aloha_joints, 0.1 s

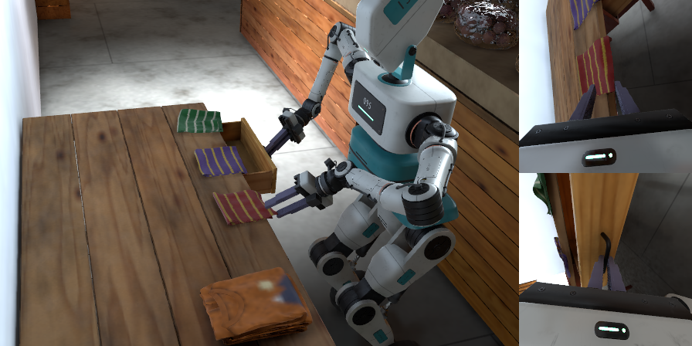R joints 58 106 -128 113 -124 -38 -77, 301 -411 715, 80 38 -46, -50 -1 -87, 10. L joints 91 55 -114 137 -158 51 10, 455 92 826, 64 -42 -64, -71 -1 -71, 46. Torso joints 261. Base. Camera 998 1445 1864, -29 -80 -53, -95 31 6
[1.581, 0.960, -1.981, 2.396, -2.759, 0.885, 0.171, 0.36, 1.013, 1.853, -2.240, 1.972, -2.167, -0.663, -1.349, 0.08, 0.261, 0.000, 0.000, 0.000]

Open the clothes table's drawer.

[1.581, 0.960, -1.981, 2.397, -2.760, 0.887, 0.172, 0.36, 1.002, 1.862, -2.246, 1.971, -2.178, -0.675, -1.343, 0.00, 0.261, 0.000, 0.000, 0.000]
